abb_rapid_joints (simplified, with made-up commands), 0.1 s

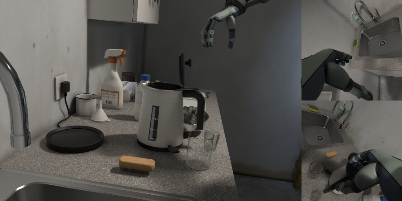R joints 170 -7 -96 114 -78 -39 -3, 269 -437 341, 8 17 -98, 95 -32 2, 56, tips 13 7 105, 18 75 106, 3 76 105, -10 76 102. L joints 170 -17 61 59 79 -56 -20, 399 -78 431, 0 0 -100, -100 0 0, 81, tips 13 10 103, 18 -89 104, 3 -89 105, -11 -90 102. Torso joints 743. Camera 908 120 378, -57 -78 -26, -82 57 7
T_ROB_R: MoveAbsJ [169.6,-7.0,-96.4,113.6,-78.2,-39.5,-3.4], v10, fine, tool0;
T_ROB_R: g_MoveTo 56.4;
T_ROB_R: Set_thumb [12.7,6.6,105.2];
T_ROB_R: Set_index [17.6,75.0,106.1];
T_ROB_R: Set_middle [3.4,76.1,105.3];
T_ROB_R: Set_ring [-10.4,76.4,102.2];
T_ROB_L: MoveAbsJ [169.7,-16.8,61.4,58.7,78.7,-55.8,-19.8], v10, fine, tool0;
T_ROB_L: g_MoveTo 80.6;
T_ROB_L: Set_thumb [12.6,10.3,103.3];
T_ROB_L: Set_index [17.8,-89.0,104.3];
T_ROB_L: Set_middle [3.4,-89.5,105.3];
T_ROB_L: Set_ring [-10.6,-90.1,102.1];
Set_torso [742.8];

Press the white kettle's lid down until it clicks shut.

T_ROB_R: MoveAbsJ [168.1,-5.9,-99.7,120.2,-75.1,-37.0,-6.2], v300, fine, tool0;
T_ROB_R: g_MoveTo 40.4;
T_ROB_R: Set_thumb [13.7,23.6,103.2];
T_ROB_R: Set_index [17.6,67.0,105.1];
T_ROB_R: Set_middle [3.4,70.1,104.3];
T_ROB_R: Set_ring [-10.5,76.1,102.2];
T_ROB_L: MoveAbsJ [169.7,-16.9,61.4,58.7,78.7,-55.7,-19.7], v10, fine, tool0;
